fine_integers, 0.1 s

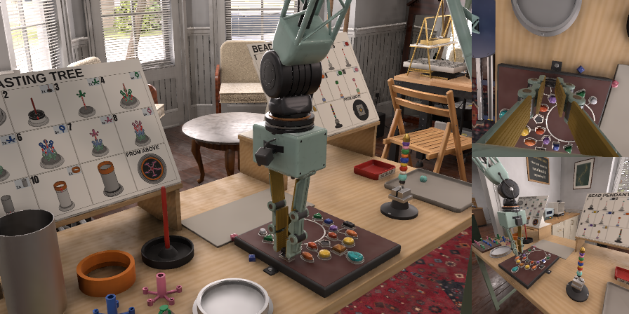R 614 -182 59, 0 0 -100, 100 -1 0, 22. Base. Camera 7 457 559, 72 -60 -34, -65 -76 -2
61389,-18226,5933,-22324,-22054,14,2197,0,0,0

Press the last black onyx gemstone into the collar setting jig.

61472,-18281,5333,-22347,-22054,0,1403,4,11,-1
